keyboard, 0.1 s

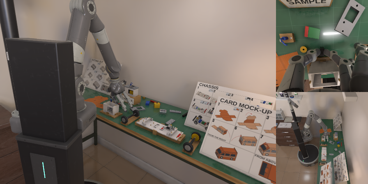R -112 493 1136, 13 99 11, 75 -3 -67, 8, tips 0 -17 175, 30 106 170, 0 14 177, -30 105 171. Base. Camera 539, 2 33 95, 100 -7 0

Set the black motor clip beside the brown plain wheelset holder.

> r8 x8 index 0 -2 1 ring 0 -3 1
